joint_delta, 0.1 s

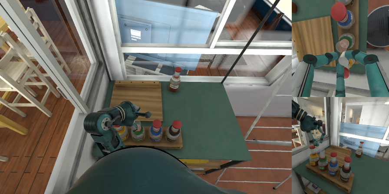R joints -26 5 141 -57 -108 -146, 389 9 291, 20 -21 -96, -67 68 -29, 22, tips 0 -16 151, 18 10 152, -18 11 152. Torso joints 776. Base. Head -8 55. Camera 101 -10 880, 57 -8 -82, -14 -99 0

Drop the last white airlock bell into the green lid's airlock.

R548498492541527497485t500500500i493497498m506496498 B500500500 E501500
